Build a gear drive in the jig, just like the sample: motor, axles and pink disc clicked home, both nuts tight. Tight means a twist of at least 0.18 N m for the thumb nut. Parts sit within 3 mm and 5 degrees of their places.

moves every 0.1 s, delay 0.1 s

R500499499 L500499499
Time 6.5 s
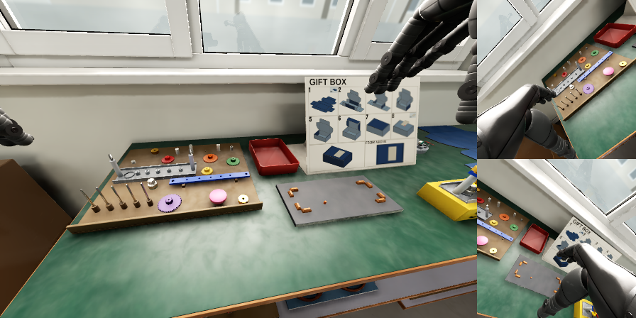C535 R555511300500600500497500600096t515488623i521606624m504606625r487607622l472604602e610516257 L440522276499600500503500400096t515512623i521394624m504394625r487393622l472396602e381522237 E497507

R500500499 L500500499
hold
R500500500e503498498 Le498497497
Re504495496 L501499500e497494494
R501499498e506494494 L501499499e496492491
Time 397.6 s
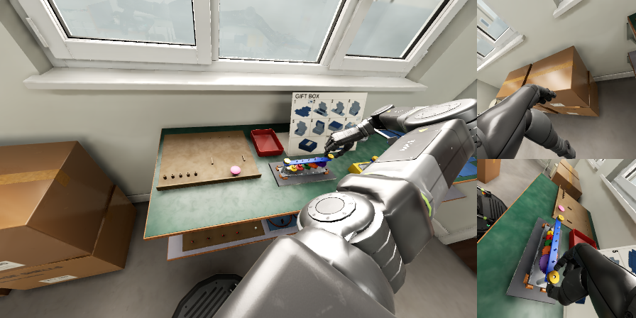C547 R618615372501600501400500502017t515525624i515570626m507544574r490540566l478539560e608540315 L391578255499600500571500429096t515512623i521394624m504394625r487393622l472396602e387544162 E454541

R498499499
hold
hold
hold
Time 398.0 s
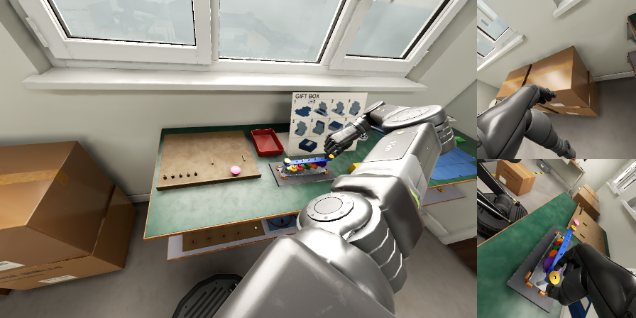C547 R618615371499600500404499473017t515525624i515570626m507544574r490540566l478539560e605544319 L391578255499600500571500429096t515512623i521394624m504394625r487393622l472396602e387544161 E454541

hold
R499499500
R498499501
R497499501
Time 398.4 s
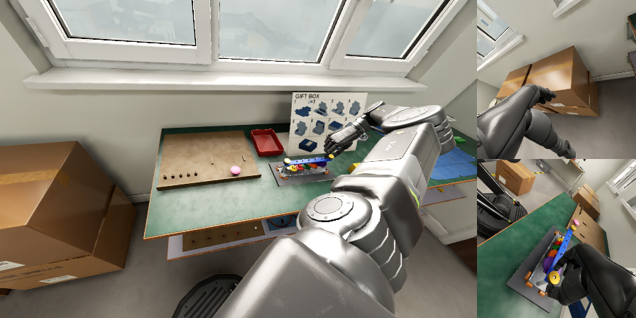C547 R618615372499600500404499473017t515525624i515570626m507544574r490540566l478539560e605544319 L391578255499600500571500429096t515512623i521394624m504394625r487393622l472396602e387544161 E454541

R498499500500499499500
hold
R499499500500500500500
Ri500498500
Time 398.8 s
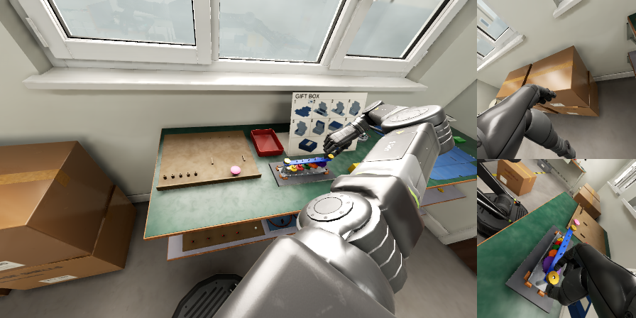C547 R617616372500600500404500472017t515525624i515570626m507544574r490540566l478539560e605544320 L391578255499600500571500429096t515512623i521394624m504394625r487393622l472396602e387544161 E454541

R500499499500501500500t500504500i500494500
R501498497500502500500
R501498497500503500500t500504500
R500498499500503500500t500501500i500497499
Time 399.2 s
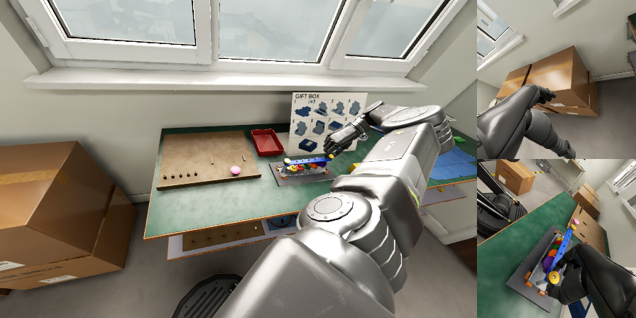C547 R618616372500600500404500474013t515526624i515565626m507544574r490540566l478539560e605544319 L391578255499600500571500429096t515512623i521394624m504394625r487393622l472396602e387544161 E454541

R500499500500517500500t501505499i501493498m500500498r500500499l501501498
R499499500500536500500t502510498i502489497m500500497r500500497
R500498499500549500500t502511497l501501497e518465462
R500498498501553500500t502512497i502489497m500500497r500500497
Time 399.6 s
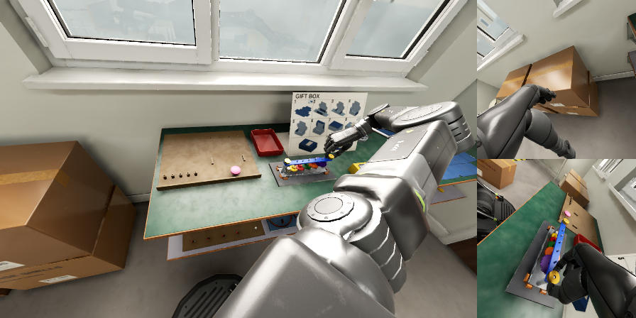C547 R618616372500600499400500499012t515527624i515563625m507544573r490540565l479539558e608539315 L391578255500600500571500429096t515512623i521394624m504394625r487393622l472396602e387544161 E454541

R500498499501553500500i501489497m500500497r500500497l501500498
R499498499500553500500m500500497l500500498
R499498499500553500500m500500497r500500497l500500498
R499498499500553500500
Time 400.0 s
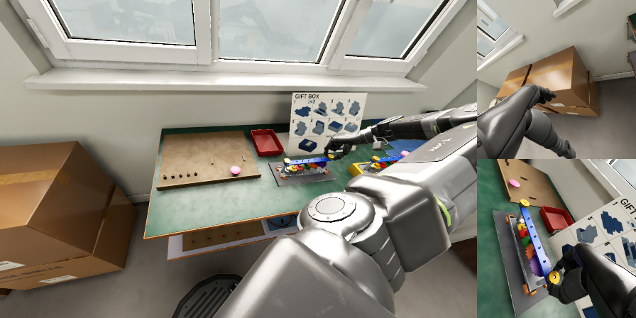C546 R618616372500600500427500568011t514528624i515563625m507544569r490540561l479540556e612524300 L391578255499600500571500429096t515512623i521394624m504394625r487393622l472396602e387544162 E454541

R499498500500553499500t503510498i502490497m500500497r500501497l500501498
R498498500500553499500m500500497l500501498
R498498499500553499500r500501498l500501498
R498498499500553500500t502509498i501491498m500500497r500501498l500501498
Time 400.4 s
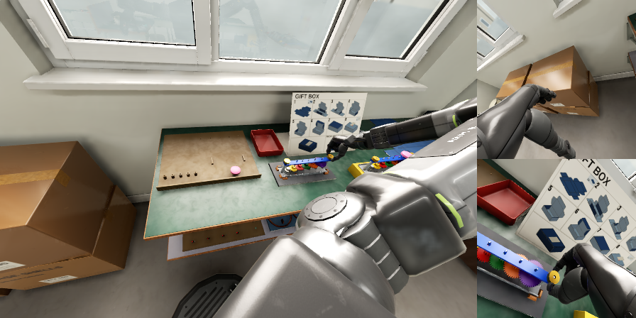C546 R618616372500600500494500600011t514528624i516563625m507544566r490541558l478541553e607512297 L391578255499600500571500429096t515512623i521394624m504394625r487393622l472396602e387544162 E454541

R498499500500553500500m500501498
R499499500500552499500t502508498i500492498r500501499e455485542
R499499500500552499500t502506499i500493498r500502499
R499499500500550499500t502504499i500495499m500500501r500501501l501500501e466500533
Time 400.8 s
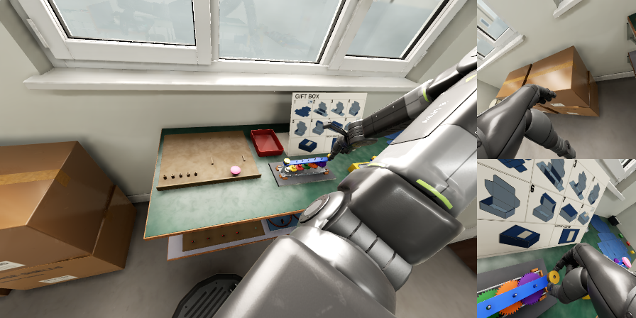C546 R618616372499600500565500576012t514528624i515564626m507545563r490542557l478542551e593504309 L391578255499600500571500429096t515512623i521394624m504394625r487393622l472396602e387544162 E454541

R499499500500549500500t502503499i501496499m500499503r500500502l501499502
R499499499499551501500i500497499m499499504r500499503l501499503
R499499499499552501500t502503499i500498499m499499505r500499504l500499503
R498499499499552500500t502506499i500495499
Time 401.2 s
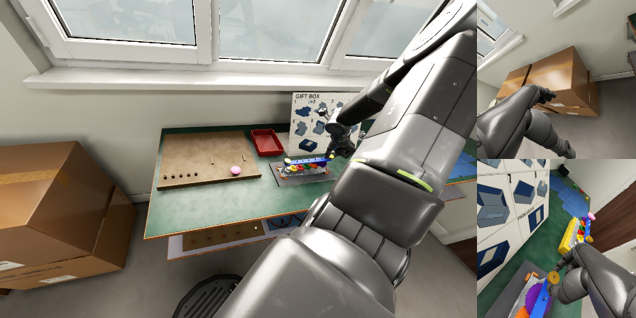C547 R619615372500600501599500513013t515527624i515564626m507544566r490542558l479541553e585506320 L391578255499600500571500429096t515512623i521394624m504394625r487393622l472396602e387544162 E454541

R499499500499552500500t502510498i501490498m500500501r499500500
R499499500500553500500t502512498i502488497m500500497r499501497l500501498
R499499499500541500500t502512497i502487496
R499499499500520500500t502509498i502489497m500500497r500501497
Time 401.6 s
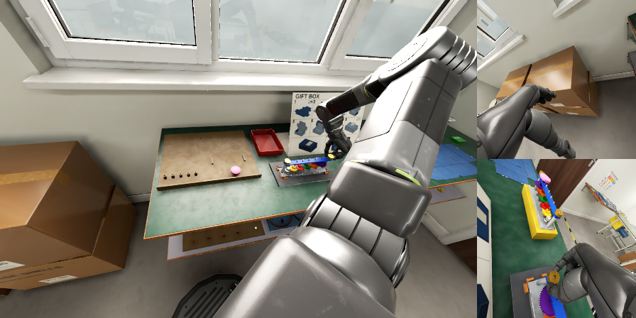C547 R618616372500600500586500449011t515528624i515564626m506544568r490542560l478540555e587518326 L391578255499600500571500429096t515512623i521394624m504394625r487393622l472396602e387544162 E454541

Rt501507499i501492498m500501498l501500498
Rt501505499i500494498m500501499l501500499
Rt501504499i500495499m500500501r500499501l501499501
R500499500500499500500t500502499i500497499r500500501l500500501
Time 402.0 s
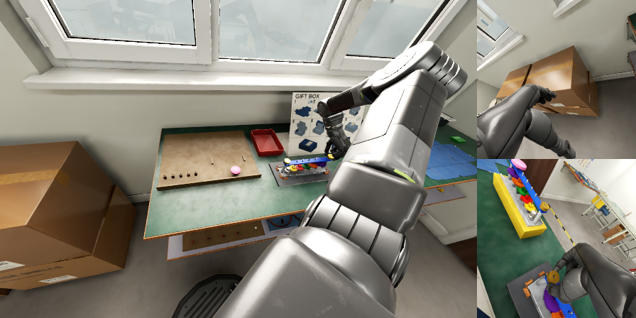C547 R618616371500600500569500427011t515528624i515564626m506544564r490543557l478541552e588521328 L391578255500600500571500429096t515512623i521394624m504394625r487393622l472396602e387544161 E454541

R500498500500498500500t500501500i501500500m500499500r500501500
R499497500500485500500t500499500m500500499r500501499
R500496500500463500500t500499500i500501500e493473489
R500494499500448500500t500498500i500502500e491464484
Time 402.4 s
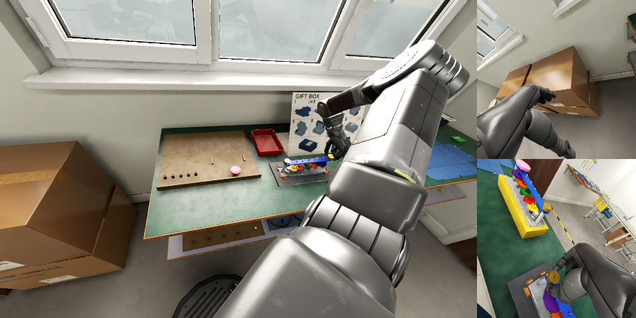C547 R618616372500600500571500430013t515527624i515565626m506544565r490543558l478541553e588520327 L391578255500600500571500429096t515512623i521394624m504394625r487393622l472396602e387544161 E454541

R499492499500443500500t500497500i499502500e492464480
R499494499500442500500t500496500i500503500
R500497500501443500500t500498500i500503500m500499503r500499502l500499502
R500498500501444500500t500501500m500498504r500498506l501498503
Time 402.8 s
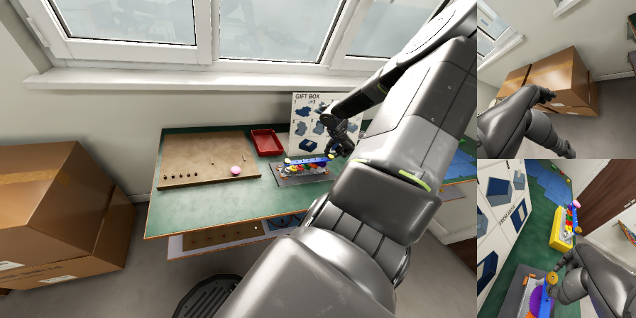C547 R618614372500600500600500506017t515524624i515568626m506544564r490543557l478541553e585506320 L391578255500600500571500429096t515512623i521394624m504394625r487393622l472396602e388544162 E454541

R499498499500447500500t500501500m500500506l500499502
R498499499500448500500m500500506r500500504l500500502
R499499499500447501500i500499499m500500503r500500502l500500502
R500499499501445500500m500500502r500500502
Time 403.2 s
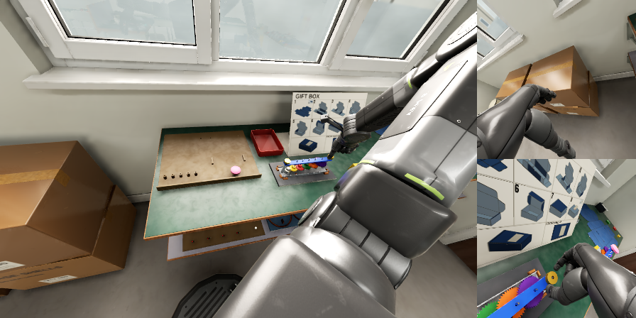C547 R618613372500600500565500576018t515524624i515570626m506543570r490541563l478540556e592501309 L391578255500600500571500429096t515512623i521394624m504394625r487393622l472396602e388544162 E454541

R501499500501443500500m500500502l500500502
R500500500501442500500r500500502
R500499500500443500500m500501502r500499501
R499499500500443500500r500499501l501500501
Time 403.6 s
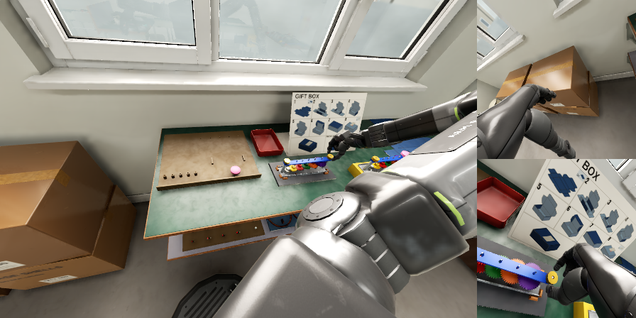C546 R618613372500600500499500600017t515524624i516569625m506543573r490541565l478540558e607511296 L391578255500600500571500429096t515512623i521394624m504394625r487393622l472396602e387544162 E454541

R499499501500444500500
R499499500500444500500
R499500500500443500500l500499501
R499502500500443501500
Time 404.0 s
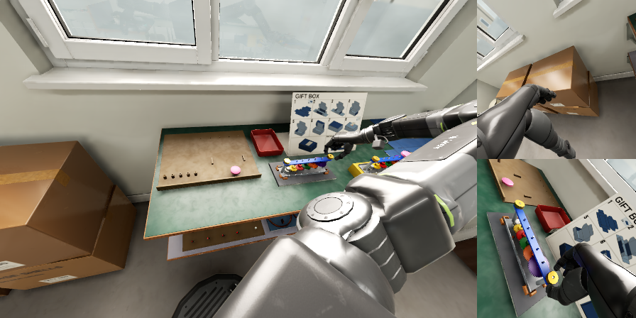C547 R618614372501600500419500558017t515524624i515569625m506543574r490540566l479540559e612525302 L391578255500600500571500429096t515512623i521394624m504394625r487393622l472396602e387544162 E454541

R498504501499443501500
R498503501499450500500
R498502500499471500500
hold
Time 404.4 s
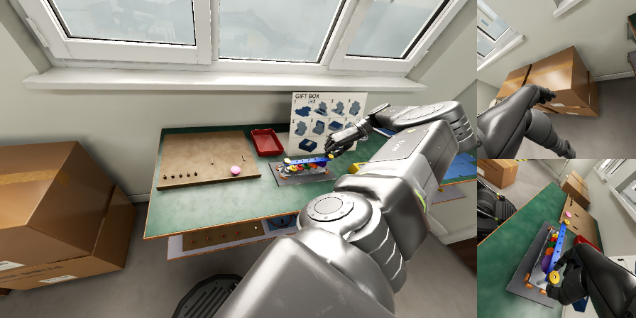C547 R618615371500600500402500482017t515524624i515569625m506543574r490540566l478539560e606542318 L391578255499600500571500429096t515512623i521394624m504394625r487393622l472396602e387544161 E454541

R499498499500499500500
hold
hold
R498500500500501500500t500504500i500498500
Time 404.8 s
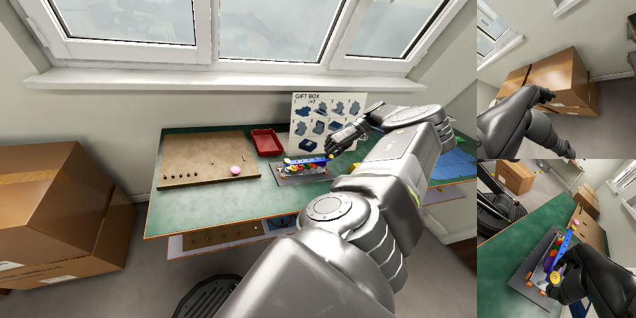C547 R618615371500600500404500473017t515524624i515569625m506543574r490540566l478539560e605544320 L391578255499600500571500429096t515512623i521394624m504394625r487393622l472396602e387544161 E454541

R498500500500502499500t500505500i500497500
R498499500500503499500t500505500
R499499500500503500500t499500500i500497500
R499499500500503500500t500502499i499500500
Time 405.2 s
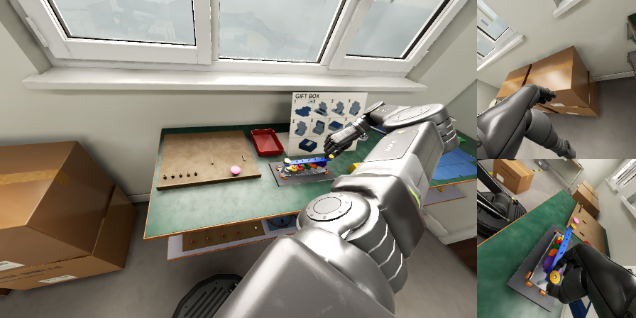C547 R618616372500600500403500476013t515527625i516567625m506543574r490540566l478539560e605543319 L391578255499600500571500429096t515512623i521394624m504394625r487393622l472396602e387544161 E454541

R499499500500506500500t500507498i500496499m500500499r500500498l501500499
R499498500500522500500t501511497i501492498m500500497r500500497l501500497
R499498499501541500500i501493498
R499498499501551500500i501493498m500500497r500500497l501500497e517463463
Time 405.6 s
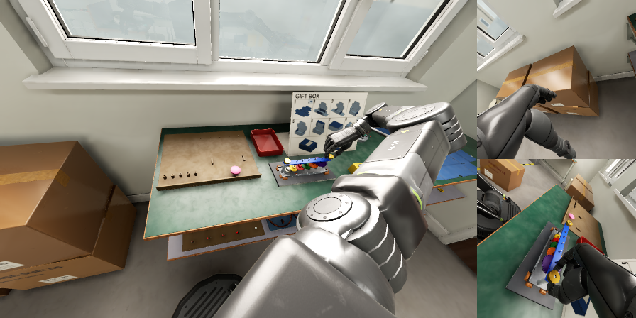C547 R618616372500600499400500490011t514528624i515565625m506543573r490540565l479539559e607541317 L391578255500600500571500429096t515512623i521394624m504394625r487393622l472396602e387544161 E454541

R498498498500553500500t503511498i501493498m500500497r500500497l501501497
R498498499500552500500m500500497
R498498500501552500500m500500497r500500497l500500498
R498498500501552500500t504511497m500500497l500500498
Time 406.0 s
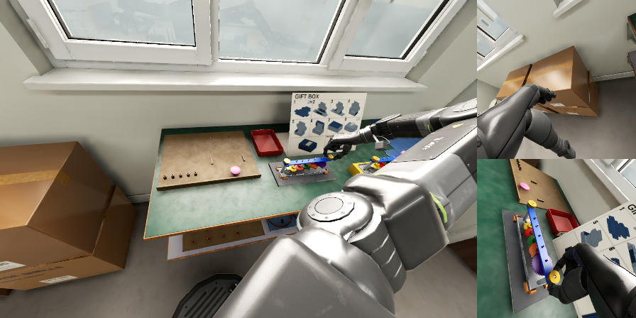C546 R618616372500600499420501560011t513528624i516564625m507544569r490540561l479540555e611526303 L391578255499600500571500429096t515512623i521394624m504394625r487393622l472396602e387544162 E454541

R498498500501552500500m500500497r500501497l500500498
R497498500501552500500
R497498500500552500500m500500497l500501498
R497498500500552500500r499501498
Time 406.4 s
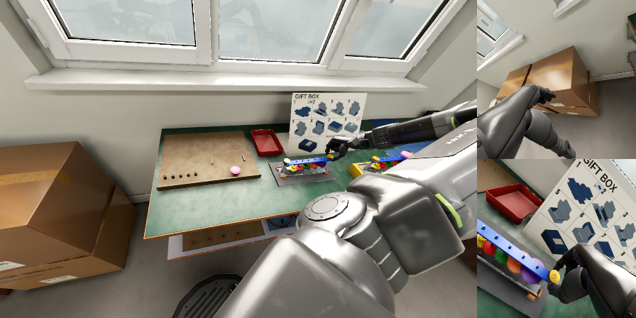C546 R618616372500600500474500596011t514529624i516565625m507544566r490540558l479540553e608513297 L391578255499600500571500429096t515512623i521394624m504394625r487393622l472396602e387544162 E454541

R498499501500552499500
R498499501500553499500t504510498m500501499r500501499l500501499e463484535
R498499501500552499500
R499499501500552499500r500502499
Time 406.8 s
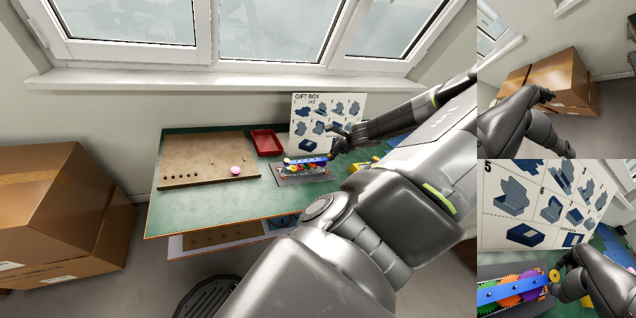C546 R618616372500600500555500583010t514530624i516565625m507544563r490541556l478541551e597505306 L391578255499600500571500429096t515512623i521394624m504394625r487393622l472396602e387544162 E454541

R499499500500552500500
R499500500500552500500t505511497i501491498
R498500500500552500500
R499500500500552500500
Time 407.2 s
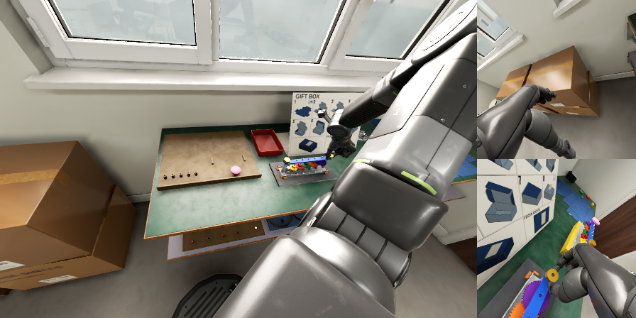C546 R618616372500600500597500523010t515530624i516564624m507545563r490543556l478541551e587506318 L391578255499600500571500429096t515512623i521394624m504394625r487393622l472396602e388544162 E454541

R499500501500552500500
R500500501500552500500
R500500501500548500500
R500500500500531501500
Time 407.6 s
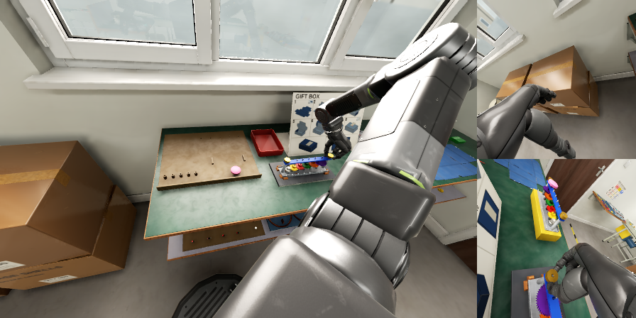C547 R618616372501600500586499450010t515529624i516563625m507545563r490543556l478541551e589517325 L391578255500600500571500429096t515512623i521394624m504394625r487393622l472396602e388544162 E454541

R501499500500512501500
hold
hold
R501499501500498499500t502509498i500495499
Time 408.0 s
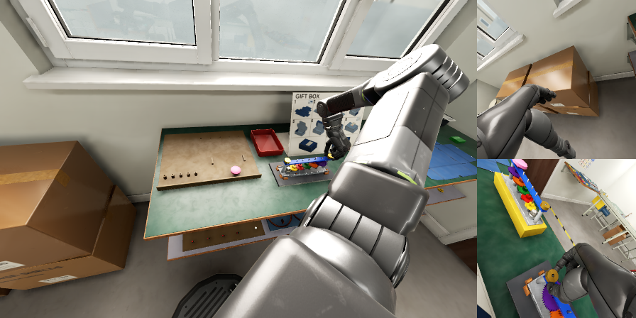C547 R617616371500600500569500428010t515529624i516564625m507545563r490543556l478541551e590522327 L391578255500600500571500429096t515512623i521394624m504394625r487393622l472396602e387544162 E454541

R501499501500493499500t501503500i500498500
R502497501501474500500t500499500i500501500
R502495501501455500500t500498500e493467486
R500493501500444500500t501498500i501501500e491463482
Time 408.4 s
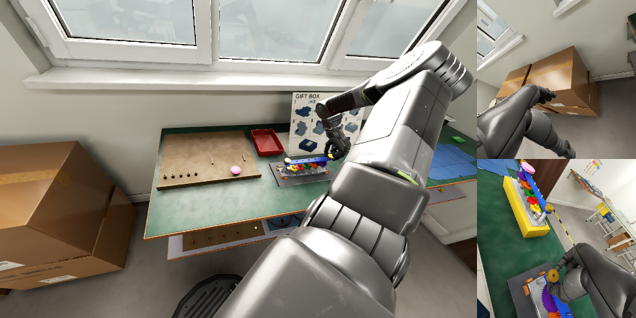C547 R618616371501600499575499434011t515529624i515565625m507545563r490543556l478541551e589519326 L391578255500600500571500429096t515512623i521394624m504394625r487393622l472396602e387544162 E454541

R499493500500442500500t500498500i500501500e493466479
R499495500500443500500e497472479
R499497500500443500500m500500501
R499498500500444500500t500498500m500499505r500499502l500499501
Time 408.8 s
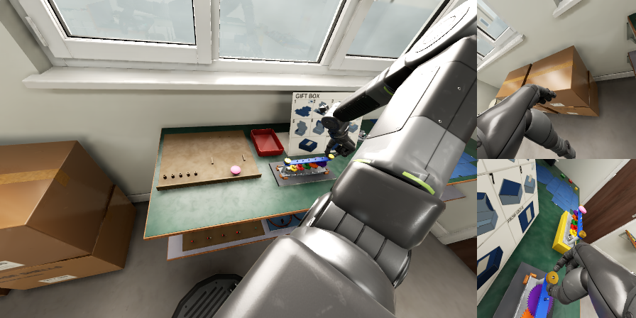C547 R618614372501600500598499518015t515526624i515567625m507545563r490543556l478541551e587505318 L391578255500600500571500429096t515512623i521394624m504394625r487393622l472396602e388544162 E454541

R499499499500445501500i500501500m500500506r500498506l500498505
R499499499500445501500i500502500m500500506r500499505l500499504
R499500499500443500500m500500504r500499503l501499506
R500500500501443500500r500498504
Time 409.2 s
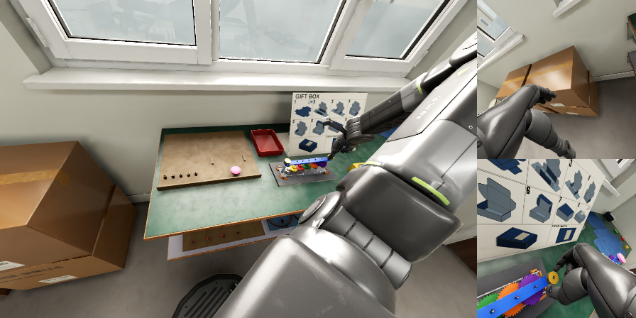C546 R618614372500600499554501584017t515524624i515568625m507544569r490541560l478540554e595503306 L391578255500600500571500429096t515512623i521394624m504394625r487393622l472396602e387544162 E454541

R500499500501443500500m500500502l501499504
R500499500500443500500m499500502r500499503l500500502
R499499500500443500500r500500502
R499499501500443500500m500500502l500500501
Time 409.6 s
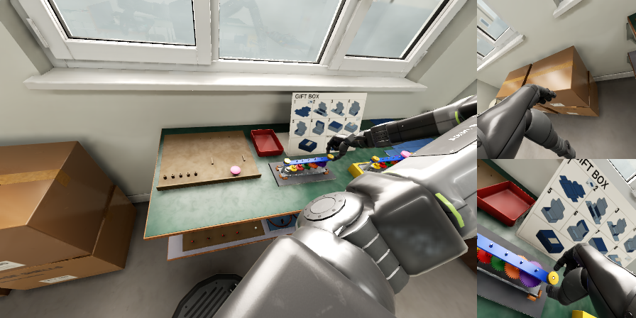C546 R618614372501600500475500597017t515524624i515569625m507544572r490539564l479539559e608513296 L391578255500600500571500429096t515512623i521394624m504394625r487393622l472396602e387544162 E454541

R499499501500444501500m500500502r500501501
R499500500499443501500r500501501
R498502500499442500500
R498503500499443500500
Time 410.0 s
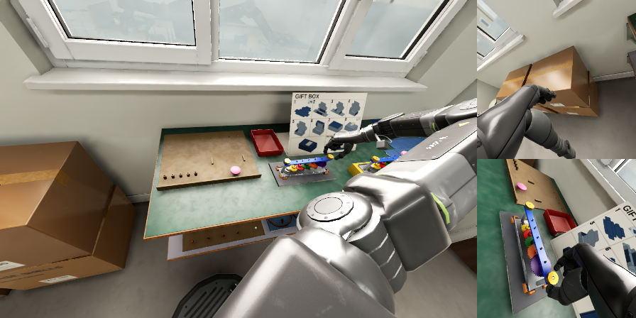C546 R618614372500600500411500545017t515524624i515569625m506544574r490540566l479539560e611528305 L391578255499600500571500429096t515512623i521394624m504394625r487393622l472396602e387544162 E454541

R498503500499445500500
R498502500499464500500
hold
R499499499500498500500
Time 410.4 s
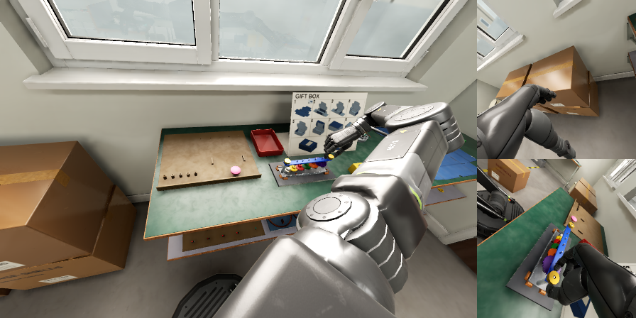C547 R618616372500600500402501479017t515524624i515569625m506544574r490540566l479539560e605543319 L391578255499600500571500429096t515512623i521394624m504394625r487393622l472396602e387544161 E454541

hold
hold
R499499500500501500500t500502500i499499500
R499499500500502500500t500505500i500496500
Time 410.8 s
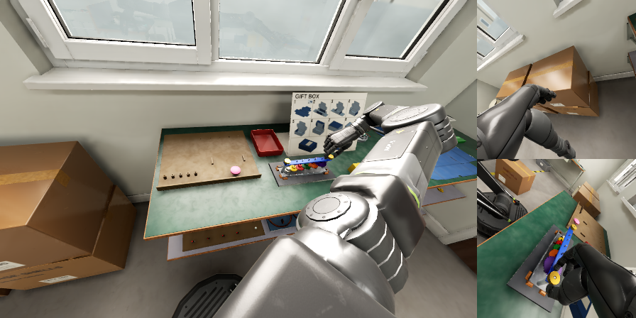C546 R618616372500600500404500474017t515524624i515569625m506544574r490540566l479539560e605544320 L391578255499600500571500429096t515512623i521394624m504394625r487393622l472396602e387544162 E454541

R499498500500503500500
R499498500500503500500t500499500i500496500
R499499500500503500500t500503499l500500499
R499499499500506500500t501507498i501495498m500500498r500500498l500500498
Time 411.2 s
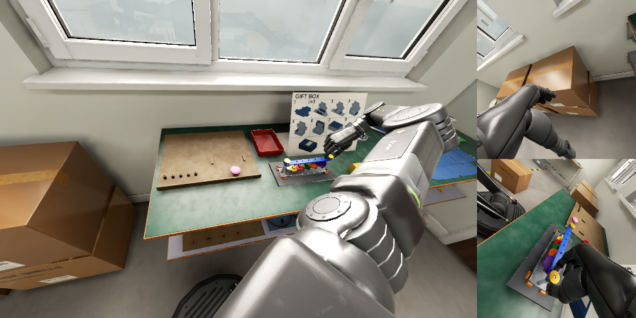C547 R618616372500600500403500477013t515527625i515566625m506544574r490540566l479539560e605543319 L391578255499600500571500429096t515512623i521394624m504394625r487393622l472396602e387544161 E454541

R499498500500522500500t501510498i501492498m500500497r500500497l501500497
R499498500500540500500i501493498m500500497
R499498499501550500500t501511498i501492498m500500497r500500497l501501497e516464465
R499498499501553500500m500500497r500500497
